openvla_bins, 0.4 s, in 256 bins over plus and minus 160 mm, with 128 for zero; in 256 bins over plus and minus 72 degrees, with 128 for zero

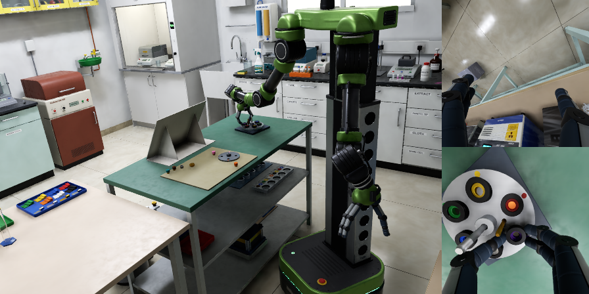R 162 -168 2523, 10 92 37, -97 17 -16, 28, tips 0 -23 145, 12 23 146, -12 22 146. L 450 266 1167, -4 100 2, 98 3 18, 126, tips 0 75 145, 12 -74 147, -12 -74 147. Base. Camera 848, -9 -92 -37

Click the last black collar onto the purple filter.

128 125 127 128 128 128 69 128 127 128 128 128 128 128 129 128 128 128 128 128 128 128 255 128 128 128 128 128 128 128 128 128 128 128 128
